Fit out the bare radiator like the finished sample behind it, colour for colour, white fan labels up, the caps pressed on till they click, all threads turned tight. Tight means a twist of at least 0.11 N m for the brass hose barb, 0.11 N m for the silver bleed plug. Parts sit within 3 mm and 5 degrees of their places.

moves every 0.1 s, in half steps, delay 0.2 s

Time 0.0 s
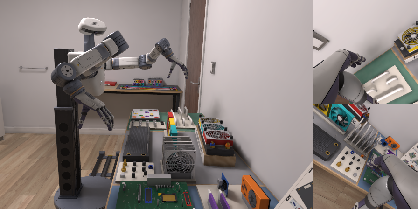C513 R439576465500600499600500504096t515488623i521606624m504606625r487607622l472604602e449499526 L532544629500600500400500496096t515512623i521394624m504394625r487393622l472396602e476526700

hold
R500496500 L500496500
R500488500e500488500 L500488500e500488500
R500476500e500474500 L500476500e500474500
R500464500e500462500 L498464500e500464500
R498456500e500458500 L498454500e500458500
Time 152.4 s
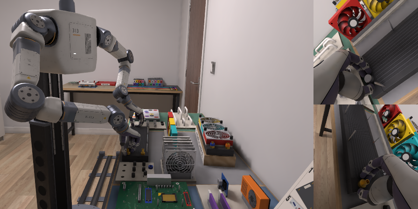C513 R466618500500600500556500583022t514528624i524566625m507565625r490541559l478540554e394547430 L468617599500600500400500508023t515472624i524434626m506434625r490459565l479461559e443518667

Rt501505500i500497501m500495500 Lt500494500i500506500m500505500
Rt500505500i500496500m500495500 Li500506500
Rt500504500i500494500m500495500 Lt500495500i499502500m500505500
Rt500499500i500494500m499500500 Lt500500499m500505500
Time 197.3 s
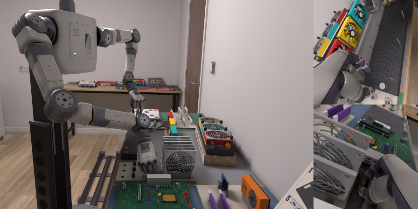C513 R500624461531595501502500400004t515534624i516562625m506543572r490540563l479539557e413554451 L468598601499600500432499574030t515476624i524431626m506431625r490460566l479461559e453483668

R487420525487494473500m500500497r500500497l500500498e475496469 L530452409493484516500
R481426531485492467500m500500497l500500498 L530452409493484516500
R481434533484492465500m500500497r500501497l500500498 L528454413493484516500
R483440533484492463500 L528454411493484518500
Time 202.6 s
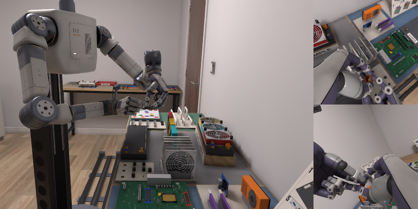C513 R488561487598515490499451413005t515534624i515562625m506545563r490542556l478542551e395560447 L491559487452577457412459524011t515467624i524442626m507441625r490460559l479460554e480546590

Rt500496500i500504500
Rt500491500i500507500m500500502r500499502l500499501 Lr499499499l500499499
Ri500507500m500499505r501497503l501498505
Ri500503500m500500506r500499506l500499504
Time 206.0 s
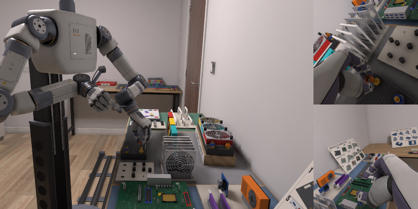C513 R462559461578560485508467406018t515523624i515570625m507543574r490540566l478539560e369551430 L481607506500600500412500547011t516468624i524442626m507441625r490457556l478458551e470554601

L502512498498500502500e502496502
L504524498496500504500e500498504
L504524498496500504500
L500518500
L500508500
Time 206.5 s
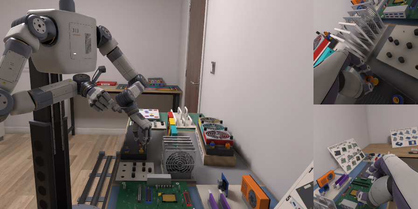C513 R462559461578560485508467406018t515523624i515570625m507543574r490540566l478539560e369551430 L482610505498600498412499547011t516468624i524442626m507441625r490457556l478458551e470554601

hold
hold
L500506500
L500514500
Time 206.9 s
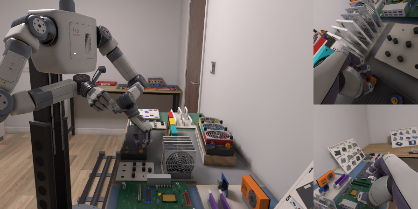C513 R462559461578560485508467406018t515523624i515570625m507543574r490540566l478539560e369551430 L482612505498600498412499547011t516468624i524442626m507441625r490457556l478458551e470555601

L500518500
L498516500
hold
L500502500
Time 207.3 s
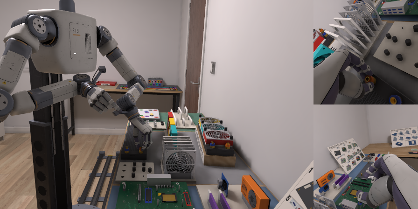C513 R462559461578560485508467406018t515523624i515570625m507543574r490540566l478539560e369551430 L482615505498600498412499547011t516468624i524442626m507441625r490457556l478458551e469555601

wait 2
Lt501494498i499503499m500502499
L500498500t500499500i500501500m500501500
Lt500502500i500498500m500498500
L500494500t500504500i500496500m500496500
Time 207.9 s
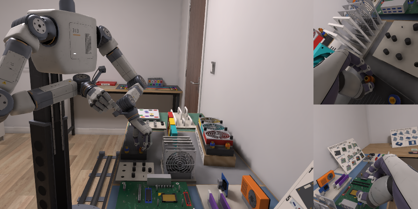C513 R462559461578560485508467406018t515523624i515570625m507543574r490540566l478539560e369551430 L482615505498600498412499547013t516468624i524441626m507441626r490457556l478458551e469555601

L500476500t500508499i500489499m500491499r500501502l500501501
L502452500t500506500i499491499m500491500r500500504l501502505
L504432508500504500500t500503500i499495500m500495500r500501504l501501504e526478511
L511420520502510500500l501502504e535466525
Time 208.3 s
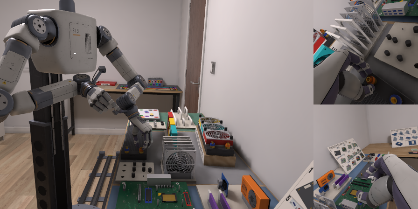C513 R462559461578560485508467406018t515523624i515570625m507543574r490540566l478539560e369551430 L482610505498600498412499547028t515475624i524432625m507432625r490458558l478460552e470555602

L522422539502518498500t500499500i500501500m500501500r500503504l500501504e536456549
L528428553502526498500r500502504e535446569
L531436561502530498500r500501504l500499503e531438579
L533440561500530500500l501500502e525432579
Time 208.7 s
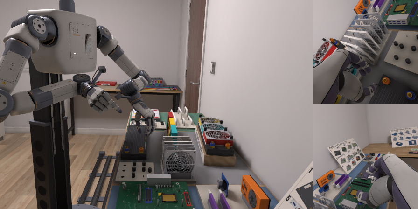C513 R462559461578560485508467406018t515523624i515570625m507543574r490540566l478539560e369551430 L486593513499600499418500558029t515475624i524432625m507432625r490460563l478461558e477545611

L530446555500528500500e519434573
L524454545502524500500r500500501
L513474525
L506490508500504500500
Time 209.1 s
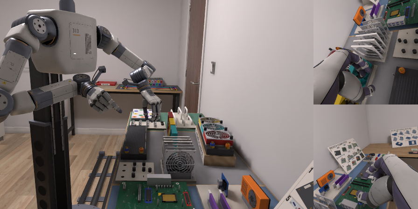C513 R462559461578560485508467406018t515523624i515570625m507543574r490540566l478539560e369551430 L492582525500600500432500573028t515475624i524432625m507432625r490460566l479461560e481532626

L500500500
hold
hold
hold
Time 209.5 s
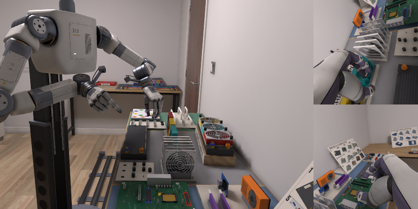C513 R462559461578560485508467406018t515523624i515570625m507543574r490540566l478539560e369551430 L493580526500600500433500575028t515475624i524432625m507432625r490460566l479461560e482531628

L500502500
L500504500
hold
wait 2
B500499504
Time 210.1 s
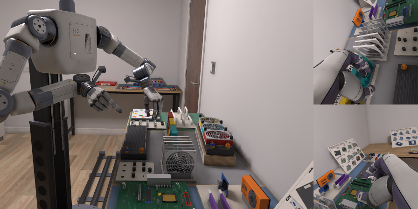C513 R462559461578560485508467406018t515523624i515570625m507543574r490540566l478539560e369551430 L492581526500600500433500574028t515475624i524432625m507432625r490460566l479461560e481531628

B501498515
B502496530
B503494544
B504492556
B503490564
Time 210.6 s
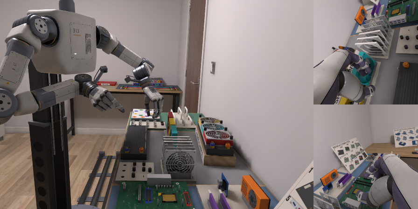C513 R467559465579560490514467407018t515523624i515570625m507543574r490540566l478539560e379551428 L493581532500600500429500570028t515475624i524432625m507432625r490460566l479461560e474531634

B503489568
B503490569
B502490565
B501491556
